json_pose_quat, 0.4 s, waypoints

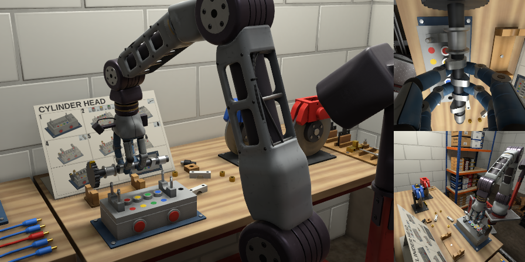R 606 -405 165, 0 -9 -100, 43 -90 8, 11, tips 18 -15 146, 18 12 146, -18 12 145, -18 -16 146. Base. Camera 550 650 591, -11 -95 -30, -99 12 -1
{"arm": {"position": [0.606, -0.405, 0.165], "rotation": [0.046, 0.974, 0.220, -0.012], "gripper": 0.011, "thumb": [0.018, -0.015, 0.146], "index": [0.018, 0.012, 0.146], "middle": [-0.018, 0.012, 0.145], "ring": [-0.018, -0.016, 0.146]}, "base": [0.000, 0.000, 0.000]}

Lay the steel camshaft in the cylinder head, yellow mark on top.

{"arm": {"position": [0.593, -0.384, 0.125], "rotation": [0.020, 0.975, 0.220, -0.019], "gripper": 0.000, "thumb": [0.018, 0.019, 0.125], "index": [0.018, -0.032, 0.112], "middle": [-0.018, -0.029, 0.118], "ring": [-0.018, 0.028, 0.116]}}
